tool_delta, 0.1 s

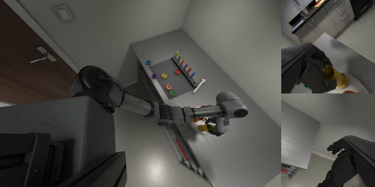R 380 390 -393, 0 100 0, 99 0 15, 96, tips 15 -12 123, 26 105 124, 5 106 125, -16 106 122, -40 102 103. L 425 633 51, -1 100 -1, -22 1 98, 30, tips 15 -23 124, 22 -67 126, 5 -68 125, -12 -43 56, -28 -40 51. Base. Head 81 66. Camera 1617, 0 91 41, 100 0 0

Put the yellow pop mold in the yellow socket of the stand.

R500500500 L500500504500500500485t501487497i499508498m500505498r500500500l500501501 B500500500
